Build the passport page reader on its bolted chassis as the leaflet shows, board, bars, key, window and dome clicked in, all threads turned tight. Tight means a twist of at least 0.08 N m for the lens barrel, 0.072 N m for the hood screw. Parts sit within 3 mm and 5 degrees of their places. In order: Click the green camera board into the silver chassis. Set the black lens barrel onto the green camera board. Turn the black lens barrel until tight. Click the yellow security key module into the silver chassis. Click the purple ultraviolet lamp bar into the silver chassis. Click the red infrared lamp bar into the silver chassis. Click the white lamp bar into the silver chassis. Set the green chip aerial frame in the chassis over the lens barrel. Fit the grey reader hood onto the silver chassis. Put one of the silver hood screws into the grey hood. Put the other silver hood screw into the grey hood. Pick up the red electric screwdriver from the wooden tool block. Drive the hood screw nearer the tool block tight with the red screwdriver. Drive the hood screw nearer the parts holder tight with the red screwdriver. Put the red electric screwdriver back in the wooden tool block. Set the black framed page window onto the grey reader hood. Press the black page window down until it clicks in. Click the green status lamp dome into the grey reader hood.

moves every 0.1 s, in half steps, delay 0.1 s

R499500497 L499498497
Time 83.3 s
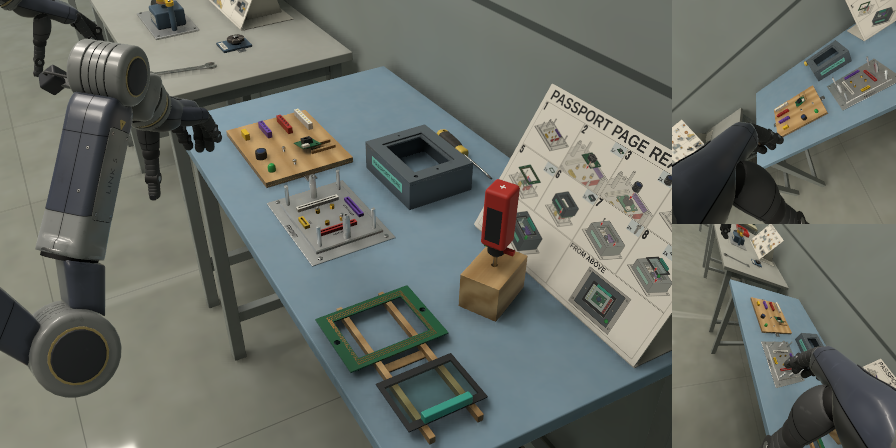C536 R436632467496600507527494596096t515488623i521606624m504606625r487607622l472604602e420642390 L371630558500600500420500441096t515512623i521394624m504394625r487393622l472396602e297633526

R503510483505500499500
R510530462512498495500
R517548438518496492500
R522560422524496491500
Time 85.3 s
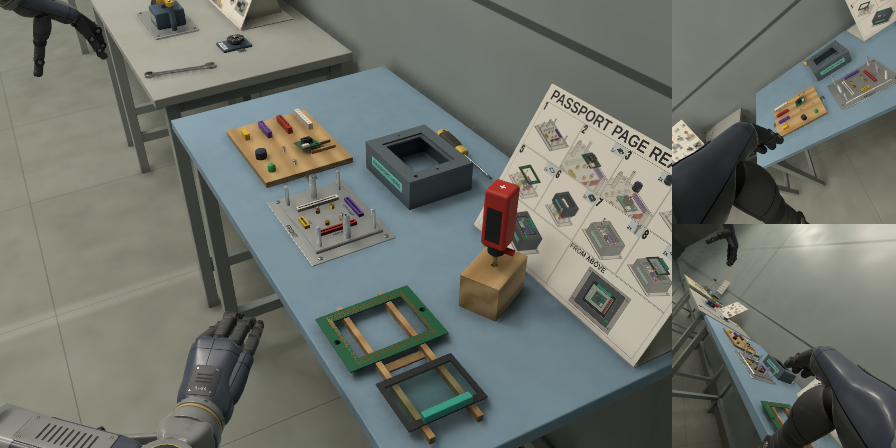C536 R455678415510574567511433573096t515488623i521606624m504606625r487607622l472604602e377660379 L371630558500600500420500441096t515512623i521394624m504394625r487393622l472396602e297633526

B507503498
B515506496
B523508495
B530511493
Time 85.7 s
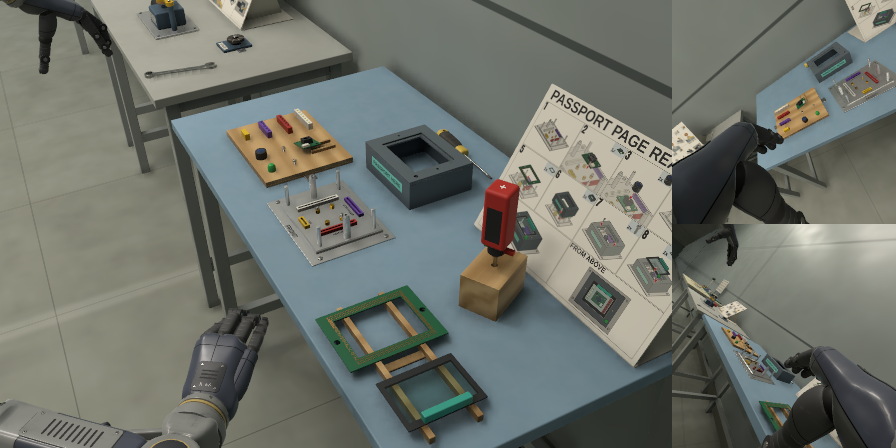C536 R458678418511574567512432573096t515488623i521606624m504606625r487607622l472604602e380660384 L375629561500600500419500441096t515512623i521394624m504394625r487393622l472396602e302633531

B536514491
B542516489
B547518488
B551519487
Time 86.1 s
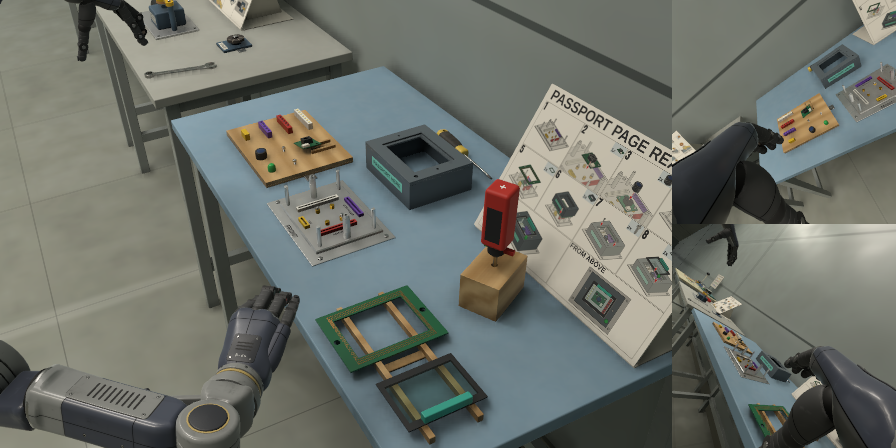C536 R468678430513574566514433573096t515488623i521606624m504606625r487607622l472604602e390660398 L391629576500600500417500444096t515512623i521394624m504394625r487393622l472396602e316633548

B554520486
B557521485
B559522485
B559522485
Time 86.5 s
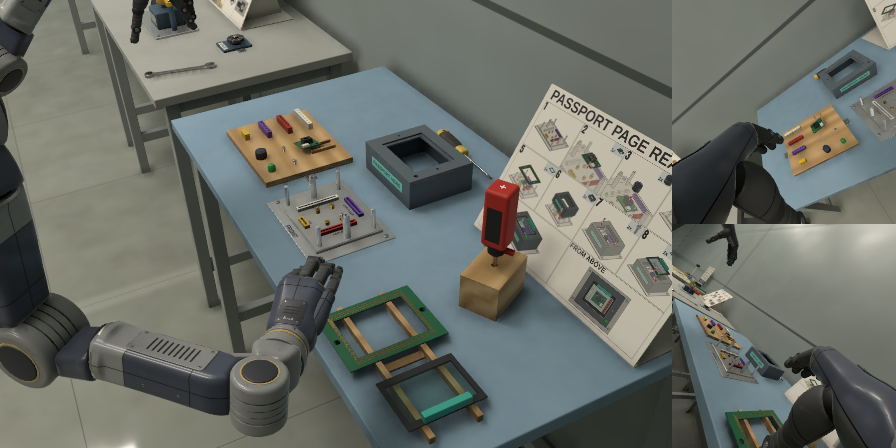C536 R484678446516574565517433572096t515488623i521606624m504606625r487607622l472604602e403660417 L412630595500600500415500448096t515512623i521394624m504394625r487393622l472396602e337633570

B558522485
B557521485
B555520486
B551519487
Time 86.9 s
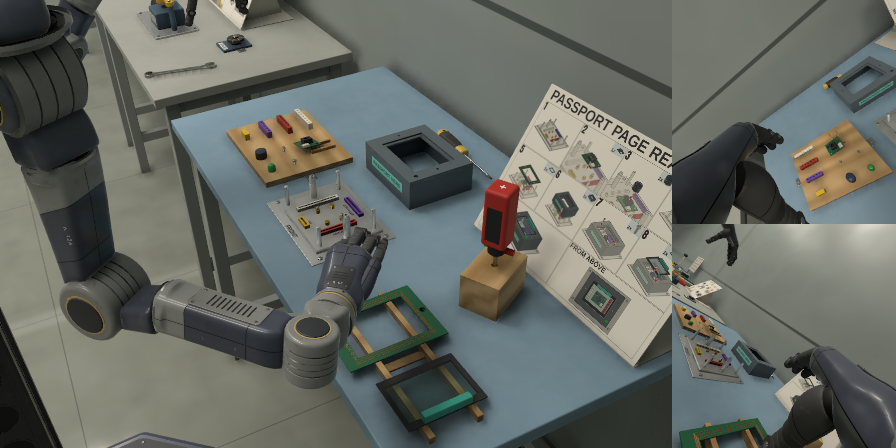C536 R500678461519574565521433571096t515488623i521606624m504606625r487607622l472604602e418660435 L435630614500600500413500452096t515512623i521394624m504394625r487393622l472396602e358633591

B546518488
B541516489
B536514490
B530511492
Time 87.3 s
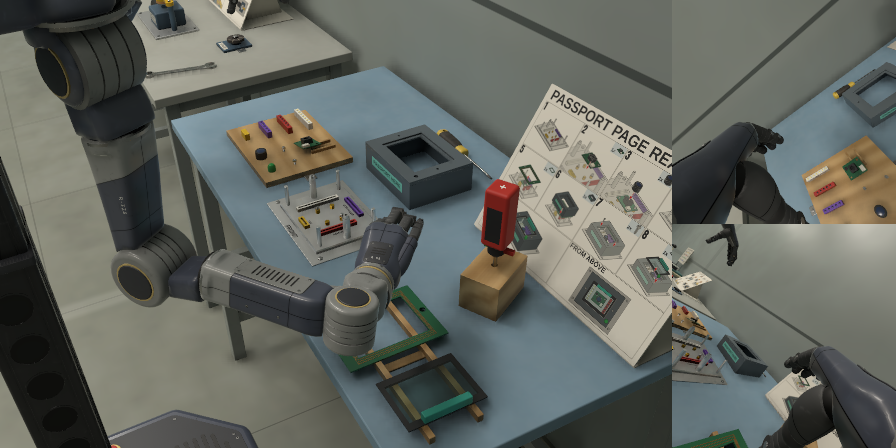C536 R512678472521574564523433570096t515488623i521606624m504606625r487607622l472604602e429660449 L452630626500600500411499455096t515512623i521394624m504394625r487393622l472396602e375633607

B523508494
B515506496
B507503498
hold
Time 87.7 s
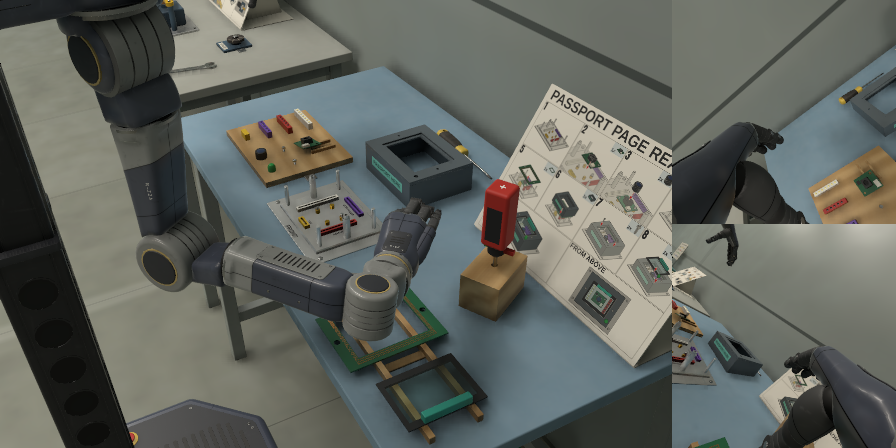C536 R517678476522574564524433570096t515488623i521606624m504606625r487607622l472604602e434660454 L460630631500600499410499456096t515512623i521394624m504394625r487393622l472396602e381633613

hold
hold
hold
hold
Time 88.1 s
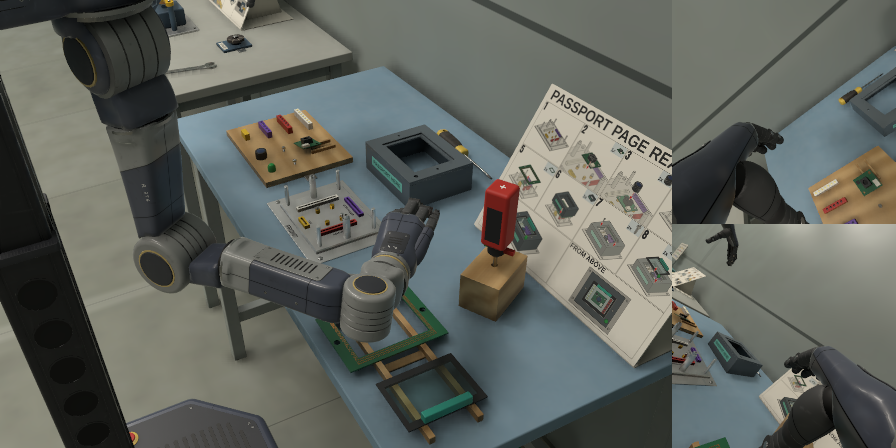C536 R516678475522574564524433570096t515488623i521606624m504606625r487607622l472604602e434660454 L459629630500600500410500456096t515512623i521394624m504394625r487393622l472396602e381633612

hold
hold
hold
hold
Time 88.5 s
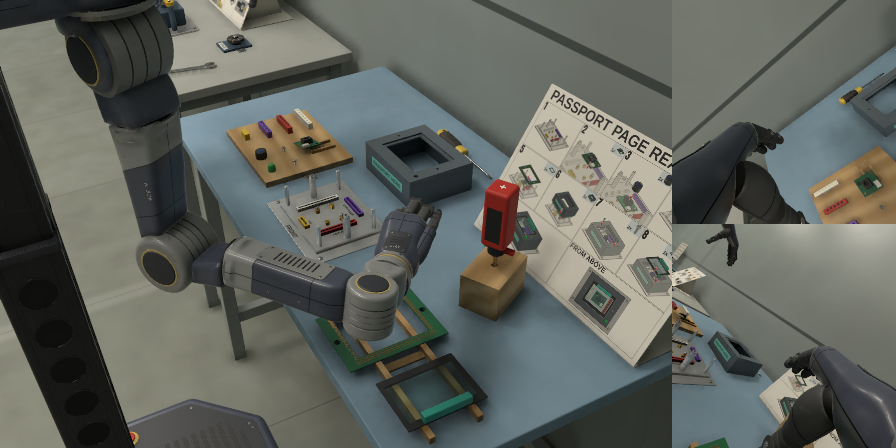C536 R517678476522574564524433570096t515488623i521606624m504606625r487607622l472604602e434660454 L459630631500600500410500456096t515512623i521394624m504394625r487393622l472396602e381633612

hold
Lm500502500
Li498500500m500519499r500511501l500502501
Li496500500m500544485r500542494l502524507
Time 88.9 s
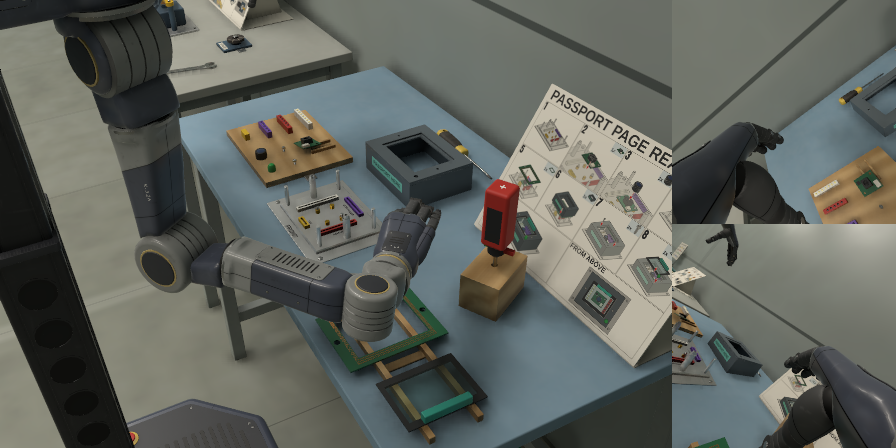C536 R517678476522574564524433570096t515488623i521606624m504606625r487607622l472604602e434660454 L459630631500600500410500456096t515512623i521394624m504400625r488396622l472396603e381633612

Li495500500m502554462r502563467l506554496
Lm502539457r503549448l507560468
Li498500500m502516471r502521458l504536455
Ll501510466
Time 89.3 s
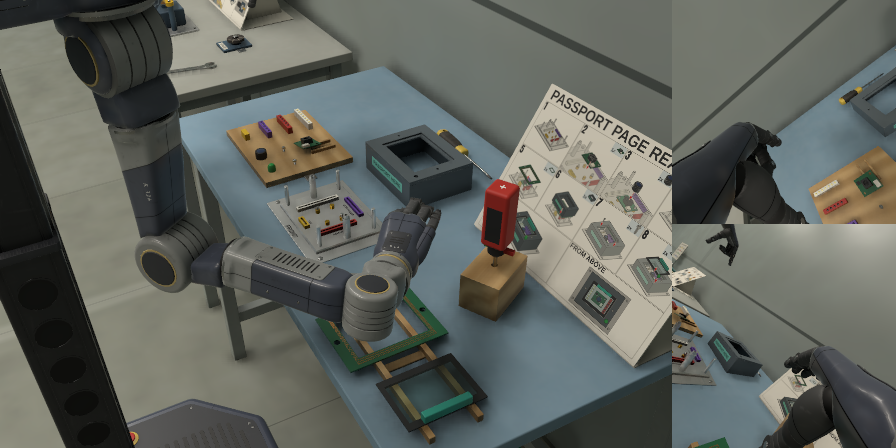C536 R516678475522574564524433570096t515488623i521606624m504606625r487607622l472604602e434660454 L459630631500600500410500456071t515512623i516396624m506456581r490460574l479462576e381633612

Lm500501494l500500487
Lt500499500i500501500m500500495r500499495l501499494
L501516494505500503500t500491501i500509501r500499496
L506542485513498505500t500486501i500512501
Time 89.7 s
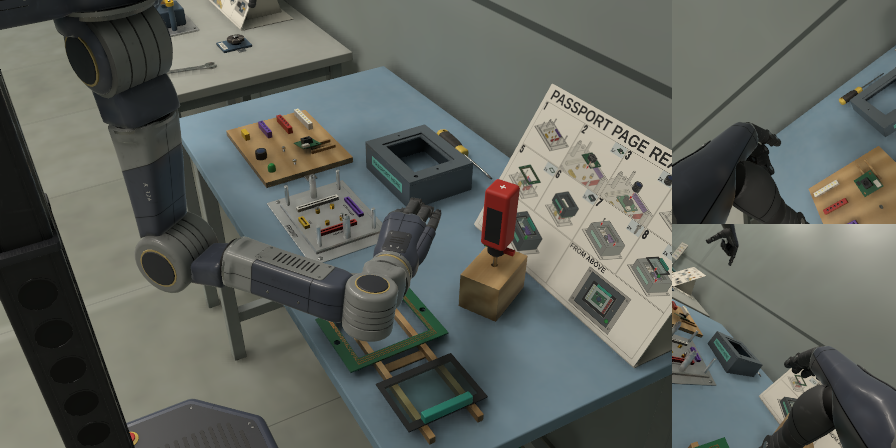C536 R516678476522574564524433570096t515488623i521606624m504606625r487607622l472604602e434660454 L459631631499600501410499456067t515509624i515398625m506456575r490460567l479461560e381633612

L511570476520498509500t500485501i500515501
L514588471525498512500t500487500i500514500
L516596468529496514500t500487500i500513500e493540457
L518598469530496515500t500487500i500512500
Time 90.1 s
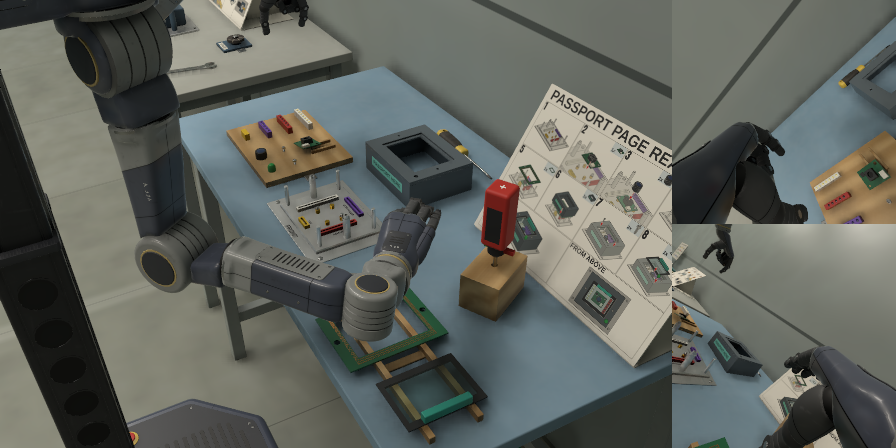C536 R517678475522574564524433570096t515488623i521606624m504606625r487607622l472604602e434660454 L462649626490598518411499454039t515491624i515417625m506456574r490460566l479461560e380642603

L517598471529498514500t500488500i500510500
L516598468530498513500t500496500i500505500r500500499
L515598470530498513500t501484497i502517497m500500497r500500497l500500498e504526461
L515598470529498514500t500498500i500502500m500500501r501500500l499500500e512518472
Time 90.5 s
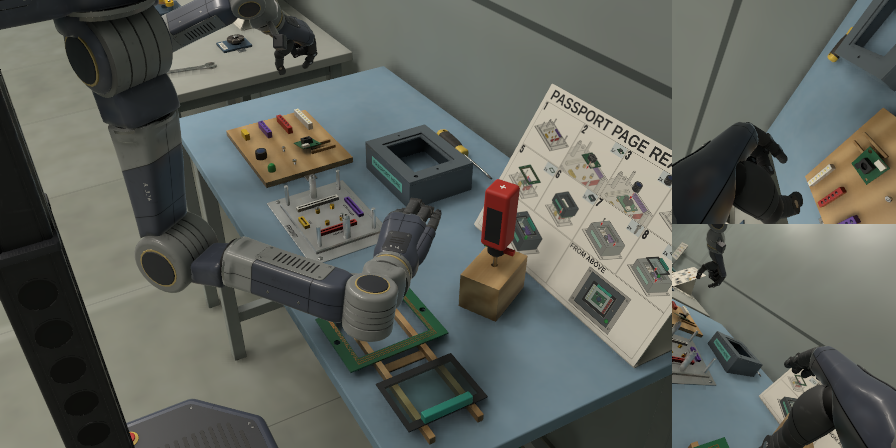C536 R517678475522574564524433570096t515488623i521606624m504606625r487607622l472604602e434660454 L466670620479590538412500452020t515478624i516430625m506456573r490460565l479461559e380649594

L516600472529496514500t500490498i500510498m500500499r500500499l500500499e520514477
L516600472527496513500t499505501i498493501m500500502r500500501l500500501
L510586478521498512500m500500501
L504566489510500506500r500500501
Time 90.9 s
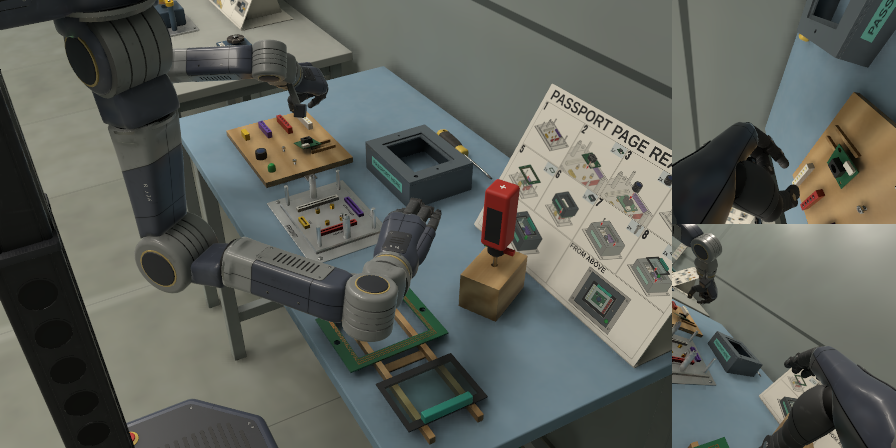C536 R517678475522574564524433570096t515488623i521606624m504606625r487607622l472604602e434660454 L469691615468578554414500450018t515476624i515430625m506457574r490460565l478461559e385652589

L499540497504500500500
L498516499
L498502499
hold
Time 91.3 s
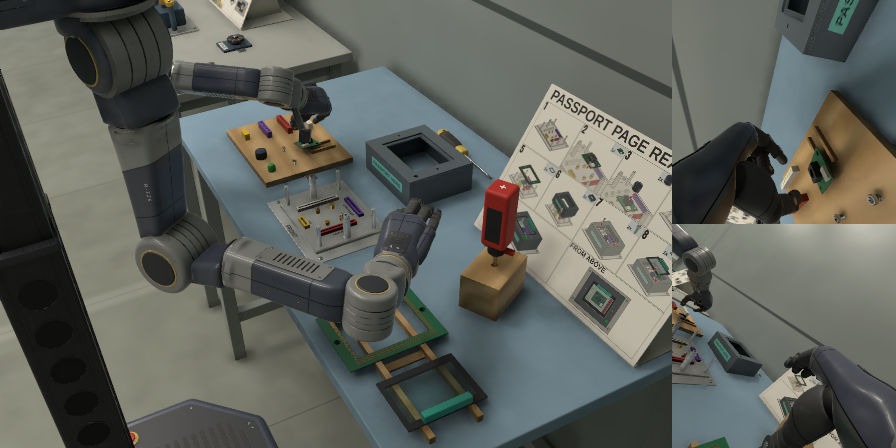C536 R516678475522574564524433570096t515488623i521606624m504606625r487607622l472604602e434660454 L470696615468577555414500450021t515478624i515428625m506457574r490460566l478461559e386652588

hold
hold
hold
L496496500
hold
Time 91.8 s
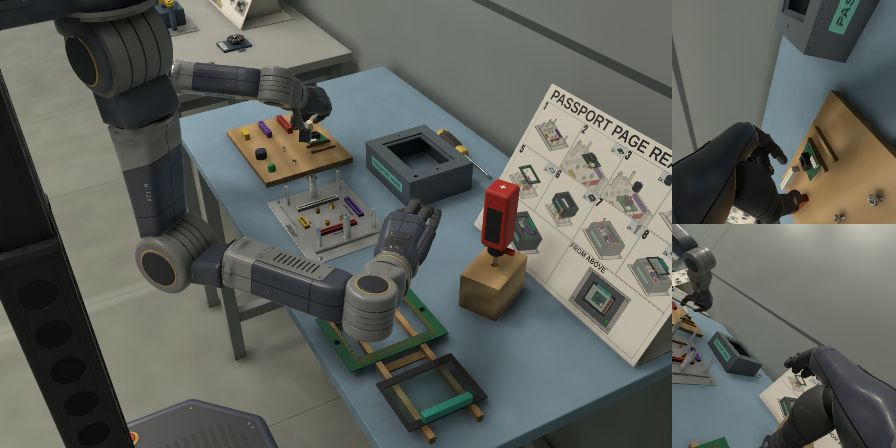C536 R517678475522574564524433570096t515488623i521606624m504606625r487607622l472604602e434660454 L470696615468577555414500450021t515478624i515428625m506457574r490460566l478461559e385652587

hold
L501498503498502499500
L506496517491506495500
L511492532484512491500
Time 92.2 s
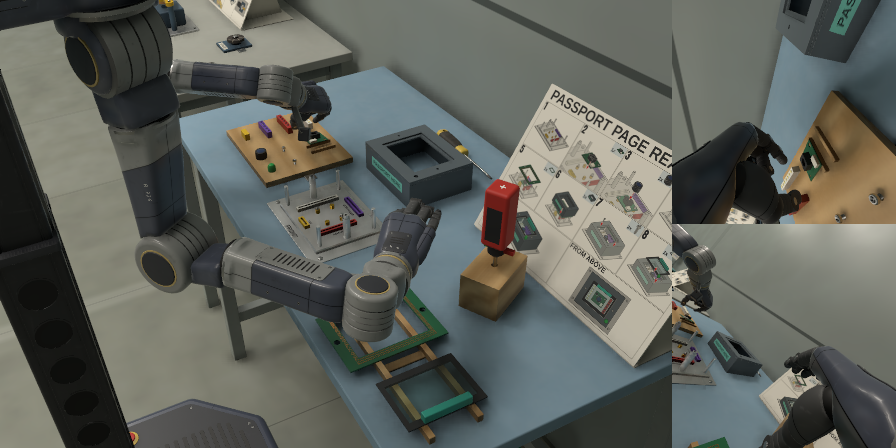C536 R517678475522574564524433570096t515488623i521606624m504606625r487607622l472604602e434660454 L470696616470579554413500451021t515478624i515428625m506457574r490460566l478461559e384652588

L512496535484512491500
L509502528486510492500
L505504515
hold
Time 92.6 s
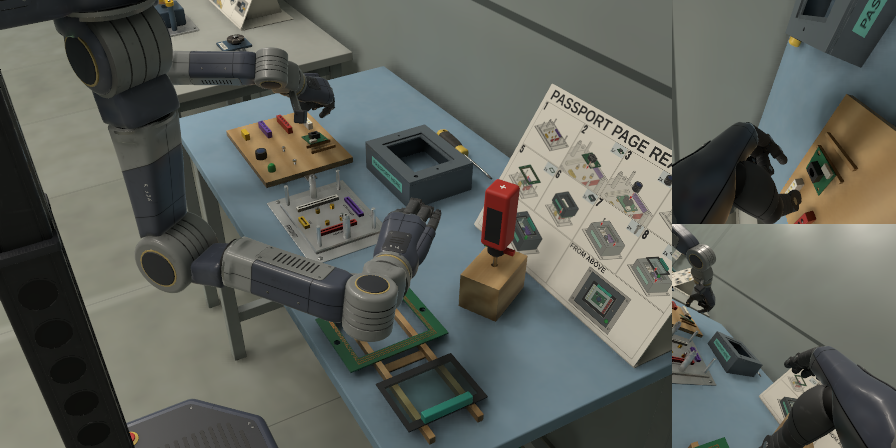C536 R516678476522574564524433570096t515488623i521606624m504606625r487607622l472604602e434660454 L473696622478585548409501458021t515478624i515428625m506457574r490460566l478461559e382651591

hold
L498498499
L497502501
L497522501e501498503
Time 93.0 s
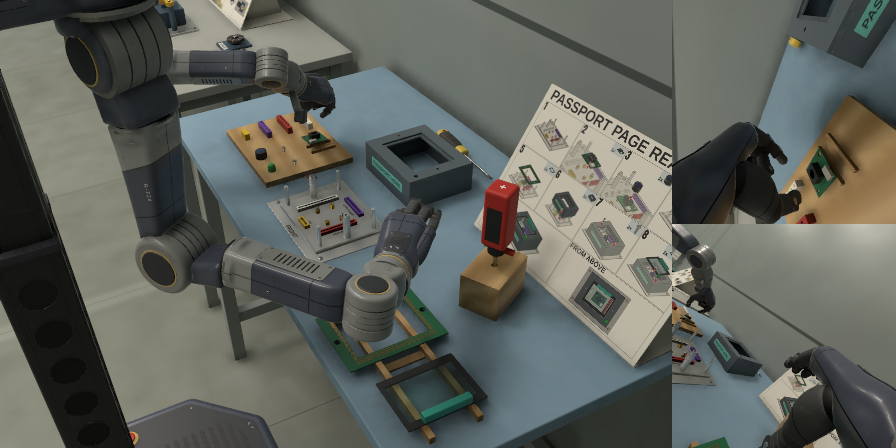C536 R517678475522574564524433570096t515488623i521606624m504606625r487607622l472604602e434660454 L473696622478585548409501458021t515478624i515428625m506457574r490460566l478461559e382651590

L497544498498500499500
L499548497
L499540497
L498522499
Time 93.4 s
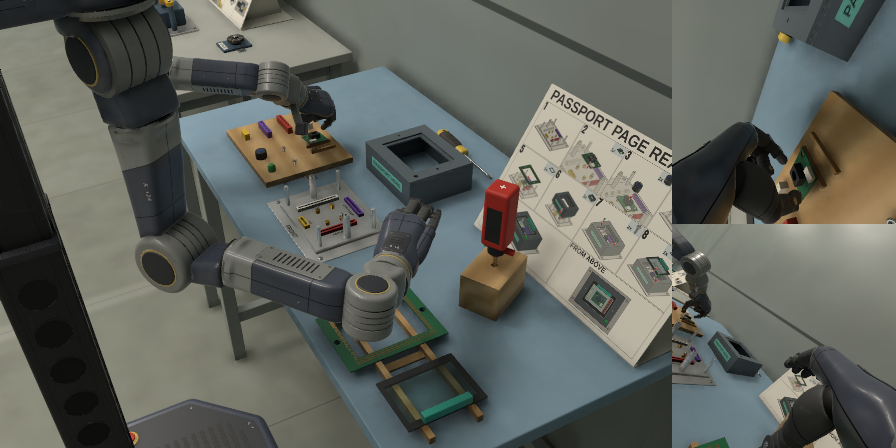C536 R517678475522574564524433570096t515488623i521606624m504606625r487607622l472604602e434660454 L473706622479585547409501458021t515478624i515428625m506457574r490460566l478461559e382652589

hold
hold
hold
Lt500495500i500504500
hold
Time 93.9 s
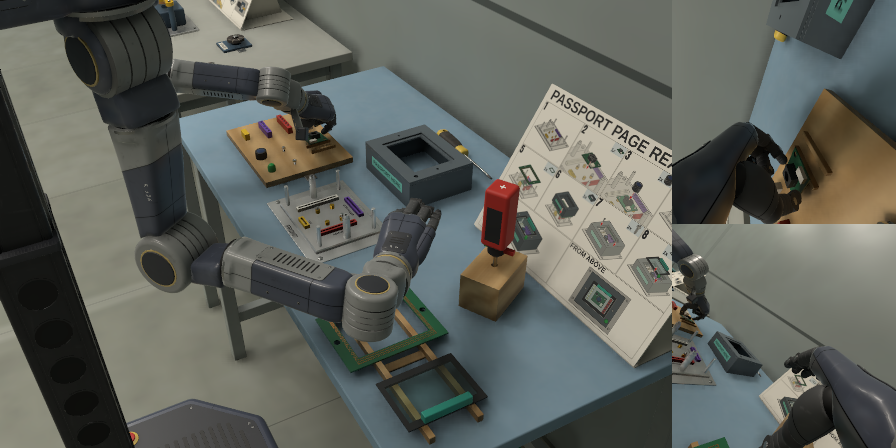C536 R517678475522574564524433570096t515488623i521606624m504606625r487607622l472604602e434660454 L473707622479586547409501458020t515477624i515428625m506457574r490460566l478461559e382652589

Lt500495500i500504500
Lt500496500i500504500
Lt500496500i500504500
Lt500496500i500505500
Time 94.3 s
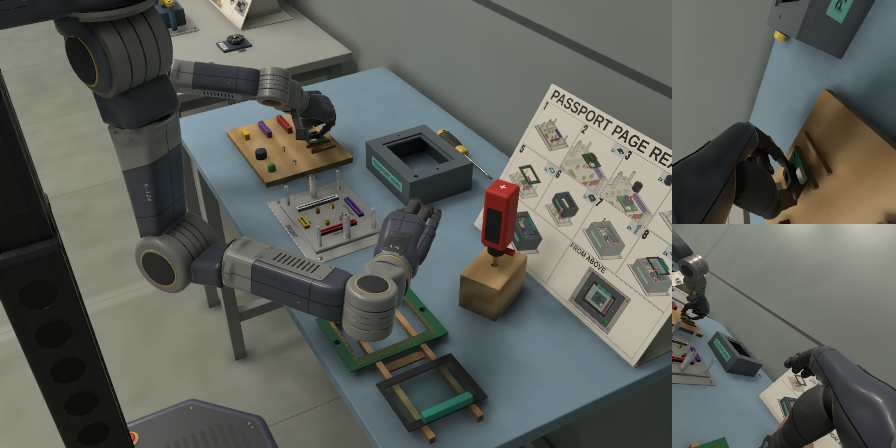C536 R517678475522574564524433570096t515488623i521606624m504606625r487607622l472604602e434660454 L473707622479586547409501458011t515471624i515433625m506457574r490460566l478461559e382652589

Lt500496500i500505500
Lt500496500i500505500
Lt501494498i501506498m500500499
Lt501487496i502513496m500500497r500500497l501500497
Lt502481493i503519493
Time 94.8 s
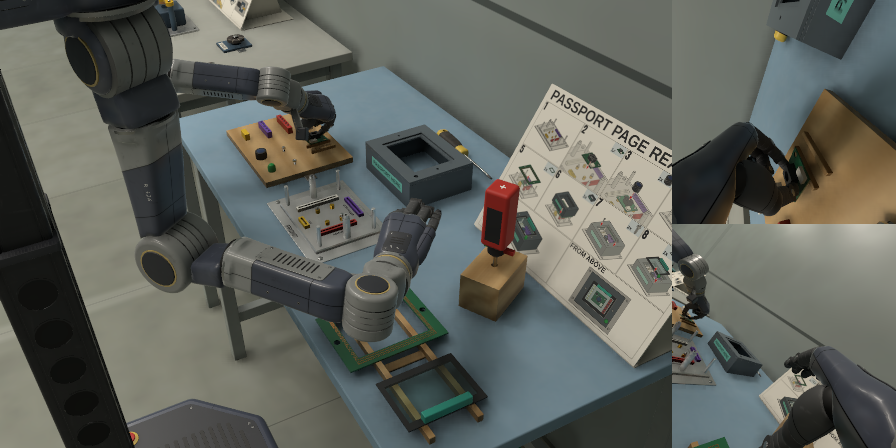C536 R517678475522574564524433570096t515488623i521606624m504606625r487607622l472604602e434660454 L473707622479586547409501458007t515469624i515437625m506457573r490460565l479461559e382652589

Lm500500497r500500497
L498494499t502481493i503519493m500500497r500500497l501499498
L498484499t502481494m500500497r500500497l501499498
L500466493m500500497r500500497l500500498
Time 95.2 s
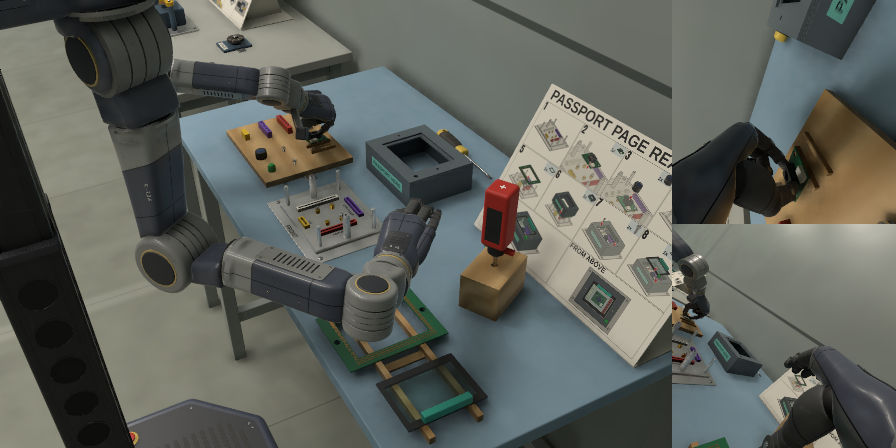C536 R517678475522574564524433570096t515488623i521606624m504606625r487607622l472604602e434660454 L473706622479586547409501458006t515468624i515437625m506456569r490460561l479460555e382652589

L501446478502500501500m500500497r500500497l500500498
L506446450503500502500e514498504
L509464420503500502500m500500497r500499498l500499498e526502494
L510480402505498503500e537506484
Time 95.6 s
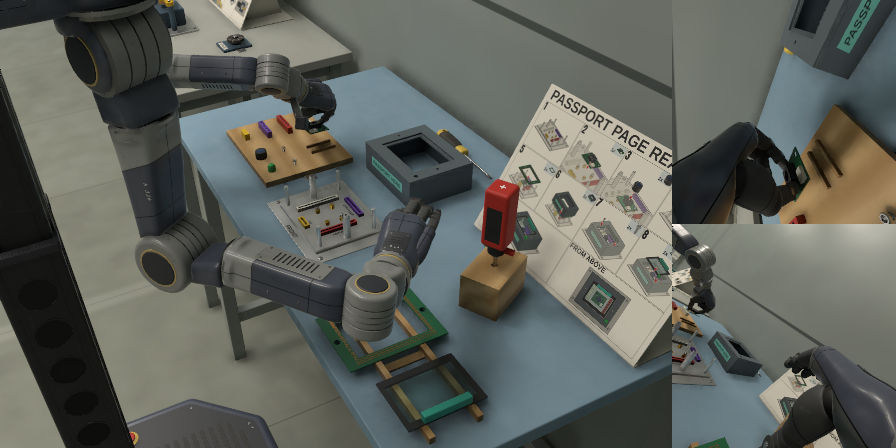C536 R516678475522574564524433570096t515488623i521606624m504606625r487607622l472604602e434660454 L475696611478585549409501458006t515468624i515437625m506456566r491460558l479460553e384652589

L511486398505498503500m500500497r499499498e543506481
L512486399505498503500
L511486400505498503500m500499498r500499499l500499499
L511488400505500503500
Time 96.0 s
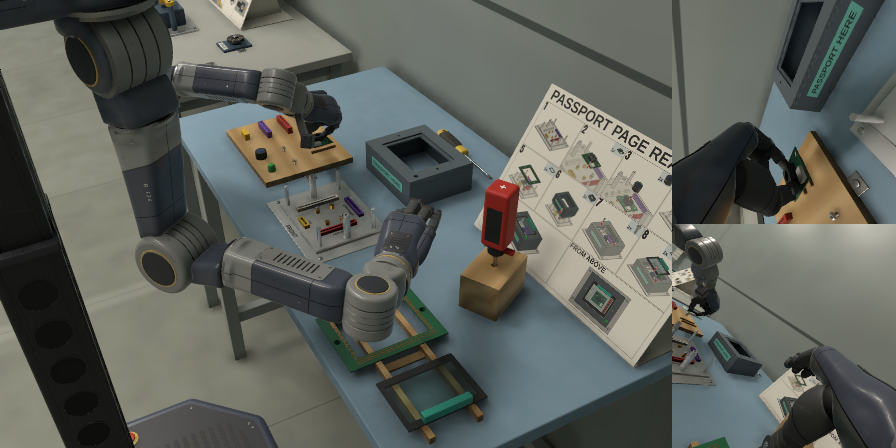C536 R517678475522574564524433570096t515488623i521606624m504606625r487607622l472604602e434660454 L478693589476582552410501457007t515468624i515437625m507456563r490459557l478459552e395653584

L511486400505500503500
L511486400505498503500r499498499e579486476
L511488398505498503500e581482468
L512490399505500503500e578482457
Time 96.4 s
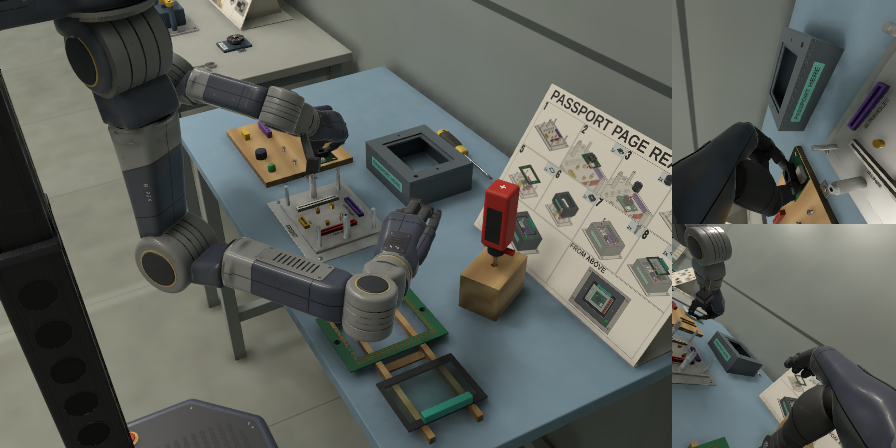C536 R517678475522574564524433570096t515488623i521606624m504606625r487607622l472604602e434660454 L481690568473579555410501456007t515468624i515437625m507455562r490457556l478458551e410650578

L511494398503500502500e572480447
L509514408503500502500
L508548426503500502500
L505564452
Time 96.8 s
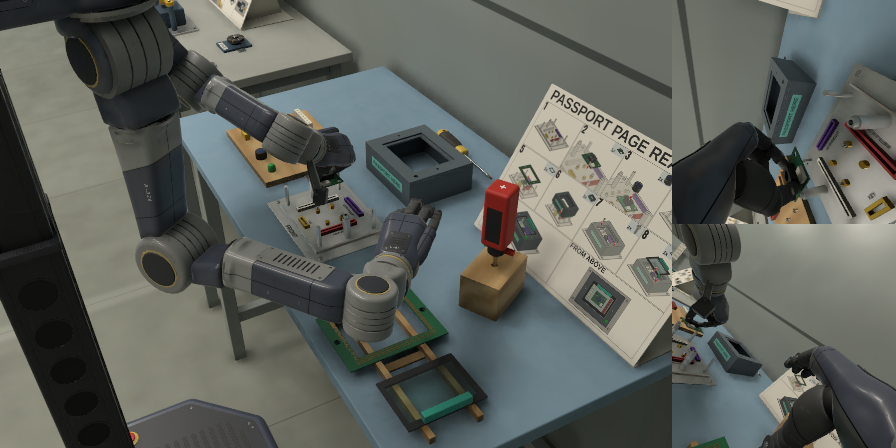C536 R517678475522574564524433570096t515488623i521606624m504606625r487607622l472604602e434660454 L483694548471576558411500455007t515468624i515437625m507455562r490457556l478458551e423647566

L500560479
L498542496
L496518502
hold
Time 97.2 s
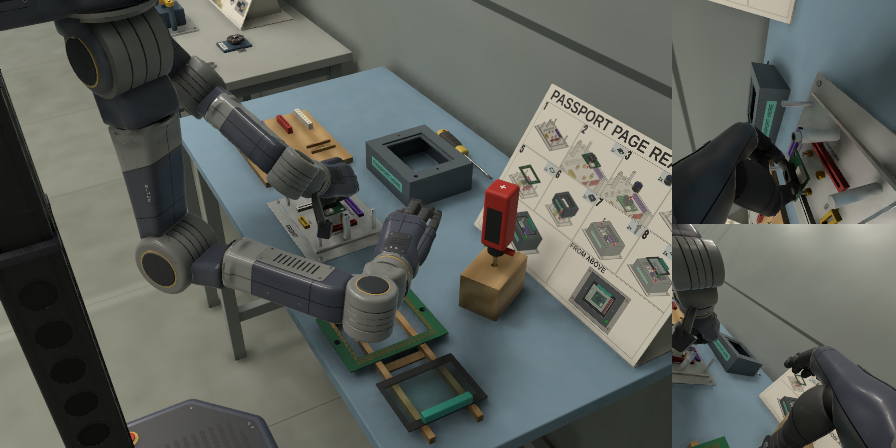C536 R517678475522574564524433570096t515488623i521606624m504606625r487607622l472604602e434660454 L484703546471576558410500455007t515468624i515437625m507455562r490457556l478458551e424647562

L497498501
hold
L497500501
L497504501
L496506502502500501500
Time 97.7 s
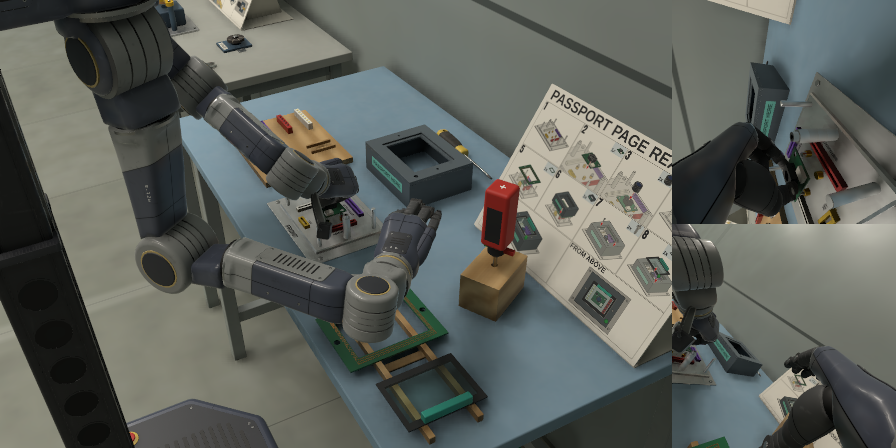C536 R517678475522574564524433570096t515488623i521606624m504606625r487607622l472604602e434660454 L484704546472576558410500456007t515468624i515437625m507455562r490457556l478458551e424647562

L496506502502502501500
L497506501
L497508501
L497508501
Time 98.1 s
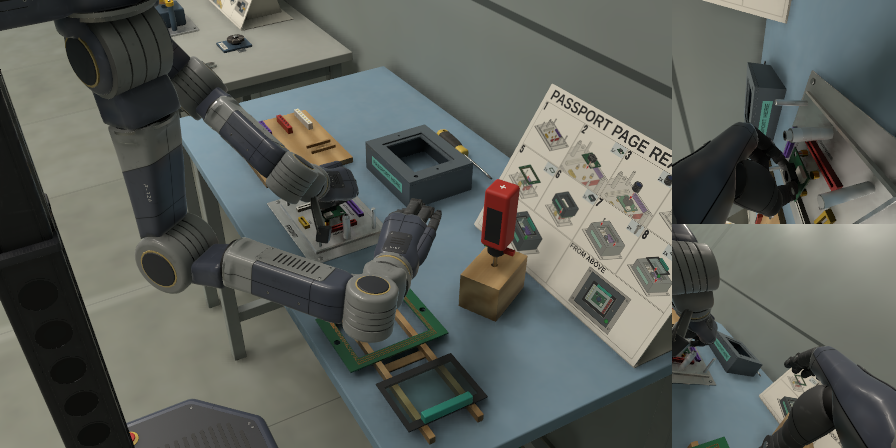C536 R517678475522574564524433570096t515488623i521606624m504606625r487607622l472604602e434660454 L484706546472576559410500456007t515468624i515437625m507455562r490457556l478458551e423648562

L497510501
L497510501
L497512501500500500500
L497512501
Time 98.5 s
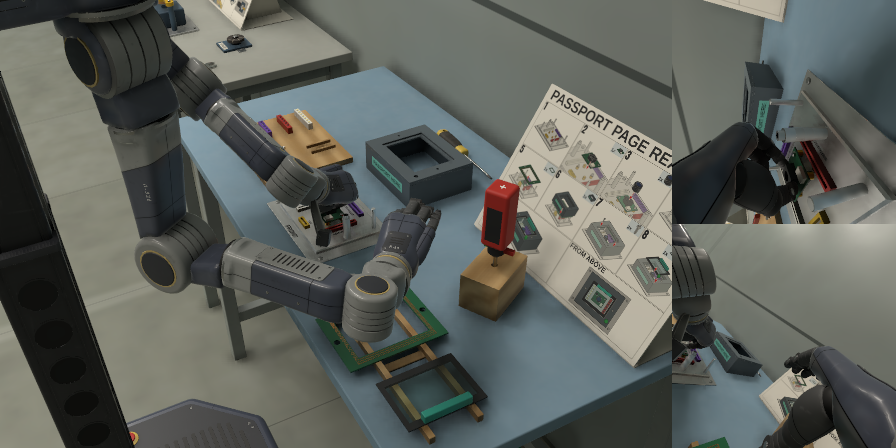C536 R516678475522574564524433570096t515488623i521606624m504606625r487607622l472604602e434660454 L484707546472576559410501456007t514468624i515437625m507455562r490457556l478458551e424647561

L497516501
L497520501
L497522501
L499500502500500500500
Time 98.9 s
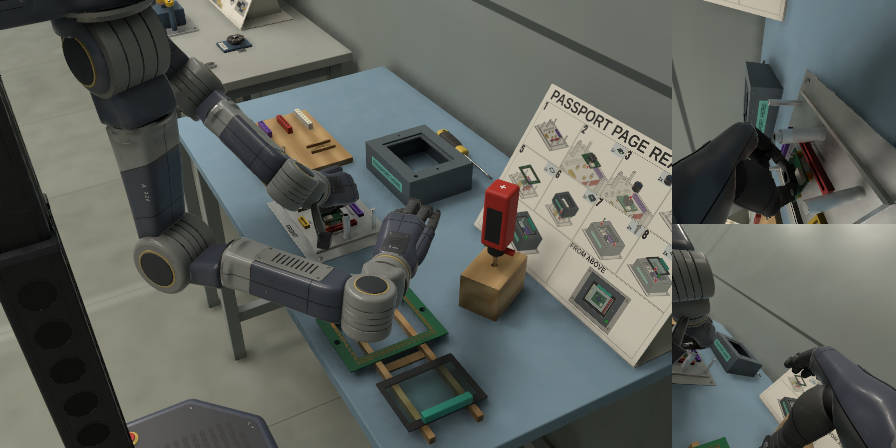C536 R516678475522574564524433570096t515488623i521606624m504606625r487607622l472604602e434660454 L484708546472575560410502456007t513468624i515437625m507455562r490457556l478458551e424647560

L499500502497502501500
hold
hold
L497500501500500500500
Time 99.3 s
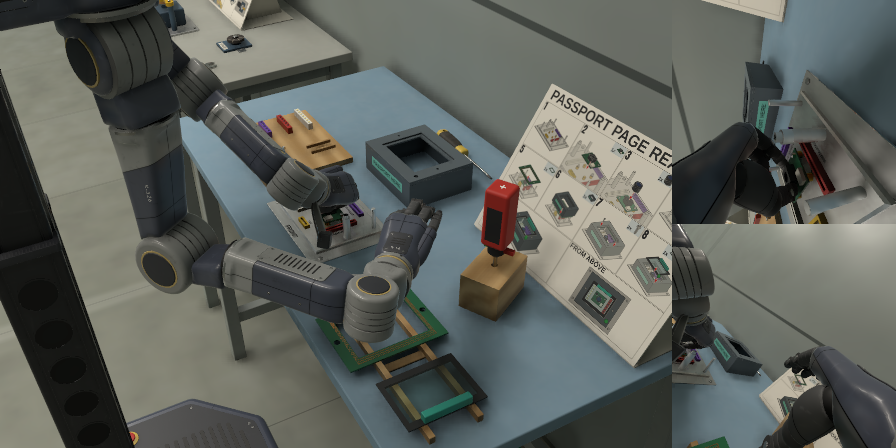C536 R517678475522574564524433570096t515488623i521606624m504606625r487607622l472604602e434660454 L484707546472575559410501456007t514469624i515438625m507455562r490457556l478458551e424648561

hold
Lt502484495i502515495
L497500501497500501500t501494499i501506499
Lt500501500i500499500
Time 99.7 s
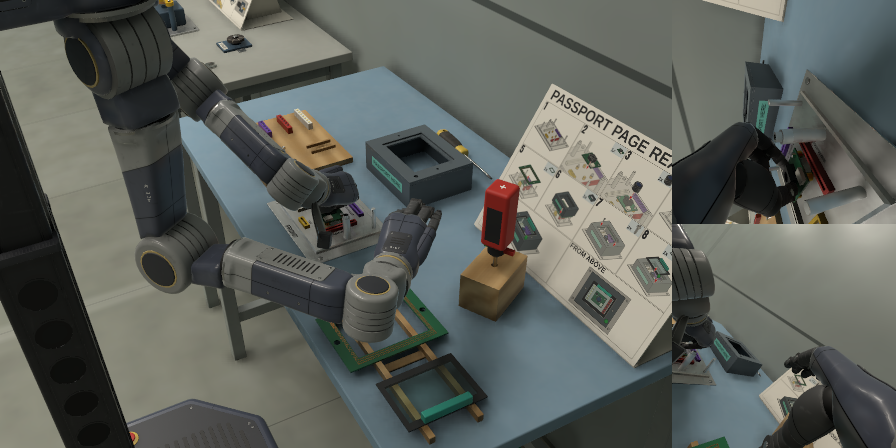C536 R517678475522574564524433570096t515488623i521606624m504606625r487607622l472604602e434660454 L484707546472575559410501456008t514469624i515437625m507455562r490457556l478458551e424648561

L497498501t500502500i500498500
Lt500503500i500497500
Lt500504500i500497500
L497494501t501505500i500495500m500501505r500501502l500500502
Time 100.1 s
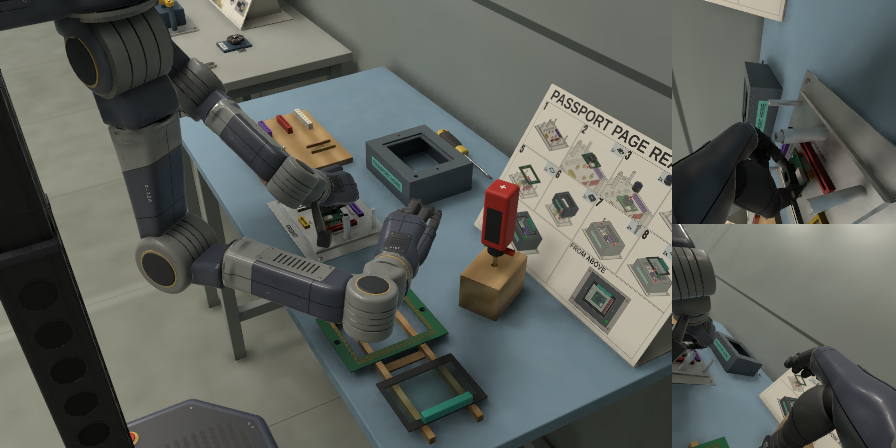C536 R517678475522574564524433570096t515488623i521606624m504606625r487607622l472604602e434660454 L484707546471576559410500456013t514473624i515434625m506455562r490457556l478458551e424648561

L497478501i500495500m500502507r500502506l500501504
L496460502i500498500m500501509r500501504l501502506
L497452501m500500506r501503504l500501503
L497452501m500500502r501502504l500500502
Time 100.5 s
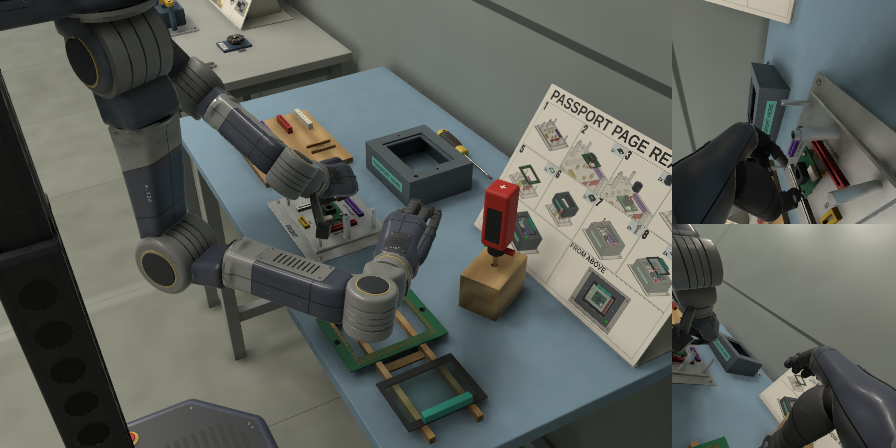C536 R517678475522574564524433570096t515488623i521606624m504606625r487607622l472604602e434660454 L483700546472576559410500456018t515476624i515430625m507457572r490459561l478460556e423648563

L497468501m500500502l500500502
Lr500499503l501501503
hold
Lm500499501
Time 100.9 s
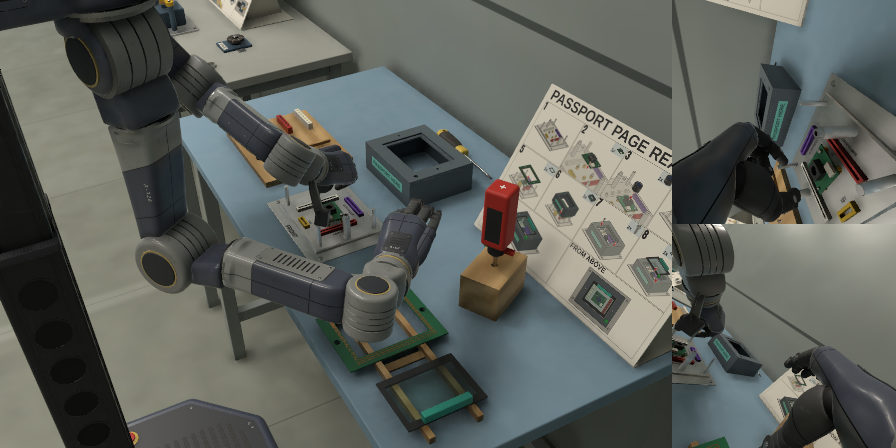C536 R517678475522574564524433570096t515488623i521606624m504606625r487607622l472604602e434660454 L483696546472576559410500456018t515476624i515430625m507457573r491460565l479461559e424647563

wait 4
L496500502
hold
hold
hold
